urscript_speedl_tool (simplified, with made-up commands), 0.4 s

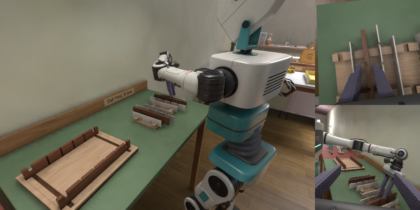R 393 213 1054, -91 7 -41, -42 -3 91, 128. L 112 445 1068, 25 96 -16, -52 0 -85, 27. Base. Camera 538, 1 44 90, 100 -2 0

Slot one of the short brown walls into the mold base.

right: speedl(in_tool([0.000, 0.000, 0.000, 0.00, 0.00, 0.00]), a=5)
right: rq_move(0)
left: speedl(in_tool([-0.024, 0.000, 0.079, 0.00, 0.00, 0.00]), a=5)
left: rq_move(200)
set_base([0.000, 0.000, 0.000])
